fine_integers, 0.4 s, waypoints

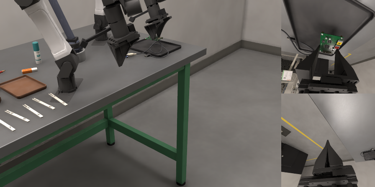R 259 -290 951, 27 5 -96, -51 85 -10, 0. L 355 181 903, 34 -16 -93, 47 88 2, 49. Camera 459 -1337 1375, -11 88 -46, 99 10 -4
25910,-29025,95120,-7771,27542,-417,0,35468,18077,90252,6765,26806,-1065,4872

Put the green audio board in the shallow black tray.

25917,-29024,95117,-7772,27539,-417,0,35514,18149,88417,6726,26820,-1049,3872
